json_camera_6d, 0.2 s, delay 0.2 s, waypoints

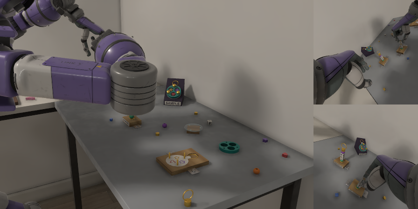R -82 -23 1019, -10 88 47, 81 -20 55, 2, tips 15 34 124, 16 57 125, 6 44 63, -10 42 56. L -240 -201 1187, 0 94 34, -100 3 -9, 31, tips 15 -24 124, 24 -70 125, 7 -70 126, -10 -40 66. Base. Camera 1214, 0 -94 -34
{"right": {"position": [-0.082, -0.023, 1.019], "rotation": [-0.573, -0.433, 0.696, 0.814, -0.200, 0.546], "gripper": 0.002, "thumb": [0.015, 0.034, 0.124], "index": [0.016, 0.057, 0.125], "middle": [0.006, 0.044, 0.063], "ring": [-0.010, 0.042, 0.056]}, "left": {"position": [-0.240, -0.201, 1.187], "rotation": [0.091, 0.334, -0.938, -0.996, 0.030, -0.086], "gripper": 0.031, "thumb": [0.015, -0.024, 0.124], "index": [0.024, -0.070, 0.125], "middle": [0.007, -0.070, 0.126], "ring": [-0.010, -0.040, 0.066]}, "base": [0.000, 0.000, 0.000]}

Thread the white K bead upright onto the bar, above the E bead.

{"right": {"position": [-0.082, -0.008, 1.024], "rotation": [-0.578, -0.436, 0.689, 0.809, -0.195, 0.555], "gripper": 0.000, "thumb": [0.018, 0.048, 0.120], "index": [0.018, 0.043, 0.120], "middle": [0.006, 0.045, 0.063], "ring": [-0.010, 0.042, 0.055]}, "left": {"position": [-0.240, -0.200, 1.187], "rotation": [0.101, 0.335, -0.937, -0.995, 0.032, -0.096], "gripper": 0.031, "thumb": [0.015, -0.023, 0.124], "index": [0.023, -0.070, 0.125], "middle": [0.007, -0.070, 0.126], "ring": [-0.010, -0.040, 0.065]}, "base": [0.000, 0.000, 0.000]}
